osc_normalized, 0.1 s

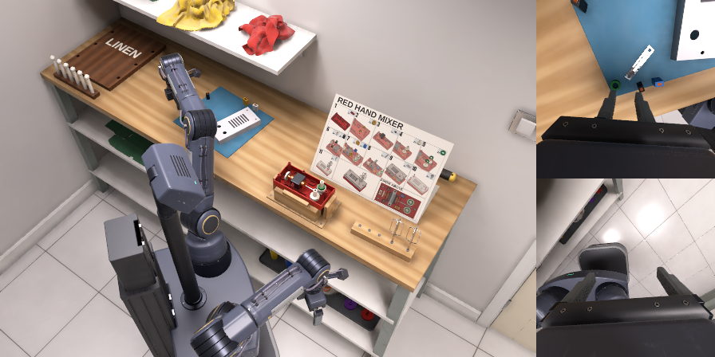R 296 -241 67, 0 0 -100, -1 -100 0, 110. L 99 658 73, 0 -1 -100, 15 -99 1, 33. Base. Camera 17 -838 1484, 17 60 -79, 95 -30 -2

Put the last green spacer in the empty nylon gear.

[0.000, 0.003, 0.001, 0.000, 0.000, 0.000, -1.00, -0.015, 0.028, -0.059, 0.001, -0.007, -0.015, 0.40, 0.000, 0.000, 0.000]
